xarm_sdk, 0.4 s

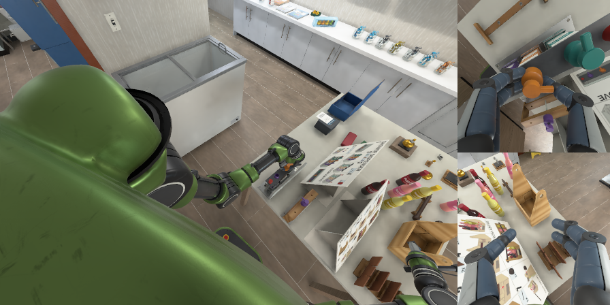R 514 -495 306, 58 -49 -65, -64 -77 0, 57, tips 0 -38 146, 12 37 146, -12 36 146. L 602 63 174, -1 1 -100, 69 -73 -2, 22, tips 0 19 143, 12 -21 146, -12 -19 145. Base. Camera 86 42 1008, 39 34 -86, 65 -76 0
right.set_servo_cartesian([513.7, -494.9, 306.4, -179.8, -49.7, -40.2])
right.set_gripper_position(386)
right.move_thumb(0.0, -37.7, 145.6)
right.move_index(11.5, 36.7, 146.4)
right.move_middle(-11.5, 36.5, 146.5)
left.set_servo_cartesian([602.3, 62.7, 173.7, -179.0, -0.1, 43.5])
left.set_gripper_position(152)
left.move_thumb(0.0, 19.4, 143.2)
left.move_index(11.5, -21.2, 145.7)
left.move_middle(-11.5, -19.3, 145.0)
base.move(0.0, 0.0, 0.0)

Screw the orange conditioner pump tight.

right.set_servo_cartesian([513.3, -494.6, 306.7, -179.8, -49.8, -40.2])
right.set_gripper_position(388)
right.move_thumb(0.0, -37.7, 145.7)
right.move_index(11.5, 36.6, 146.5)
right.move_middle(-11.5, 36.7, 146.5)
left.set_servo_cartesian([601.6, 62.8, 174.9, -179.8, -0.2, -13.8])
left.set_gripper_position(51)
left.move_thumb(0.0, -2.1, 134.3)
left.move_index(11.5, -1.6, 138.7)
left.move_middle(-11.5, -2.9, 139.2)
base.move(0.0, -0.1, 0.0)
